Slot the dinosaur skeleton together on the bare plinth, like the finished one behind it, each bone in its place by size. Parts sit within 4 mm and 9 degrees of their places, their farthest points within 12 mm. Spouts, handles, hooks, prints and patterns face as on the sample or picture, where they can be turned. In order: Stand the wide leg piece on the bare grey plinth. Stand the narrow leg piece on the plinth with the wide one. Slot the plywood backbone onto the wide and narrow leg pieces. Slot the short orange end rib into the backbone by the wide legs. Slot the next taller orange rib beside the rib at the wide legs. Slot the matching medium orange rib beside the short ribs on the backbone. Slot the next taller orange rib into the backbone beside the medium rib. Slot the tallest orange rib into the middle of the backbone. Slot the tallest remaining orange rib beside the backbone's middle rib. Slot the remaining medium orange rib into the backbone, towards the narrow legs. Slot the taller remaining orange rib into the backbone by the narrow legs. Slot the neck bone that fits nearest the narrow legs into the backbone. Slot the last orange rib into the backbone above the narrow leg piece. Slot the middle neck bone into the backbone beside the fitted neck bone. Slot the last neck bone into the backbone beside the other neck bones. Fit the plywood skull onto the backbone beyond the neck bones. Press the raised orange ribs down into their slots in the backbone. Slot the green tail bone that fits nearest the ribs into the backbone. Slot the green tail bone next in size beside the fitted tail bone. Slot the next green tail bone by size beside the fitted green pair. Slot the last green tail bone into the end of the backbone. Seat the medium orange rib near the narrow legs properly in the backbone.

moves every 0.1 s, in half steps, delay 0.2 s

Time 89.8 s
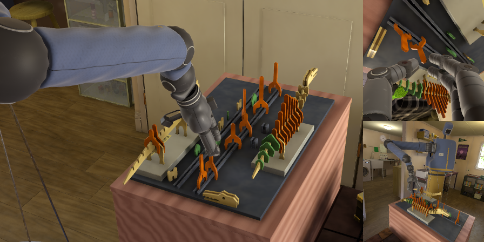C533 R509708543528591530482474595020t500478677i515520678m485520678e433587432

R499520502
R497512503
hold
R498498501
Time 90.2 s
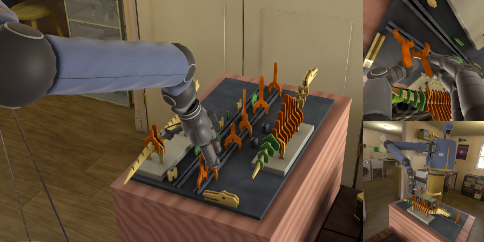C533 R509715543528591530482474595020t500478677i515520678m485520678e434589433

hold
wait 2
R496498501t500504500i500496500m500497500
Rt500505500i500495500m500496500
Rt500505500i500495500m500496500
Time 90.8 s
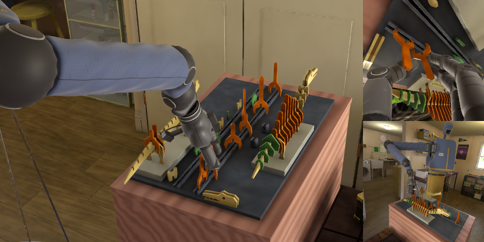C533 R509715543528591531482474595018t500479677i515520678m485520678e434589432

Rt500505500i500495500m500496500
Rt500505500i500495500m500496500
Rt500505500i500495500m500496500
Rt500500499i500500499m500496500
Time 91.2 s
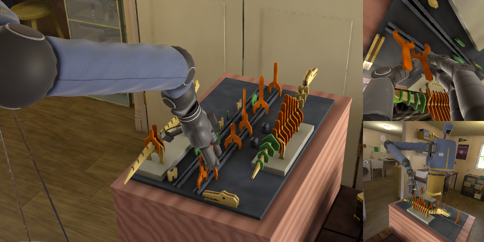C533 R509715543528591531482474595007t500485677i515514678m485515678e434589432

Rt500499499i500500499m500496500
Rm500496500
Rm500495500
Rt500503499i500498499m500499499
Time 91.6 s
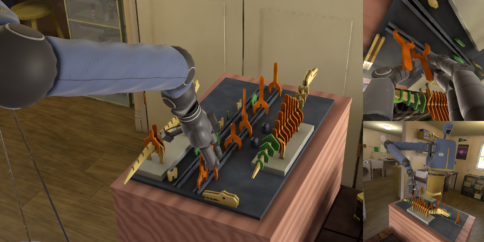C533 R509715543528591531482474595005t500484676i515514678m485510678e434589432

Rt500506498i500495498m500498498
Rt500509497i500493498m500497498
hold
Rt500506498i500493498
